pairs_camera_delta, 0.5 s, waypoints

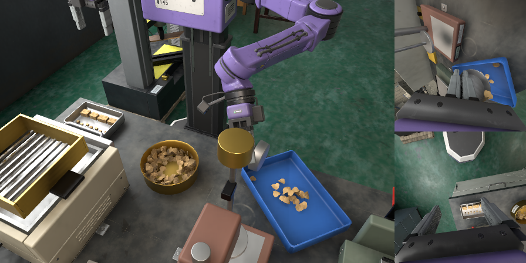R -314 -319 938, 3 71 70, 91 28 -32, 94. L 120 60 699, 16 99 2, 34 -7 94, 8. Camera 668, -3 -71 -70

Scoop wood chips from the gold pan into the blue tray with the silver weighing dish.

R: position x=+0 y=+0 z=+0 | L: position x=-140 y=+0 z=+23 rotation rx=-2.6 ry=+6.5 rz=-5.2 grip=-4
